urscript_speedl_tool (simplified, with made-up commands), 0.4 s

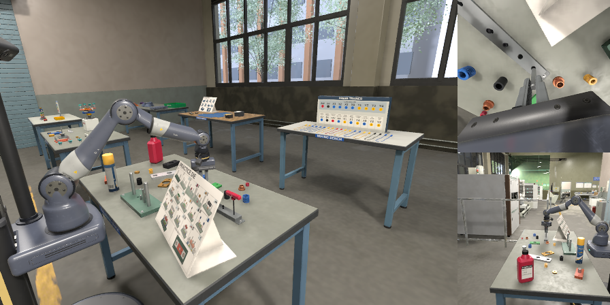R -137 475 1089, 0 100 0, -98 0 -21, 11. Base. Camera 580, -1 29 96, 100 4 0

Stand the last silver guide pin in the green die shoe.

speedl(in_tool([-0.030, 0.084, -0.171, 0.00, 0.00, 0.00]), a=5)
rq_move(239)
set_base([0.000, 0.000, 0.000])
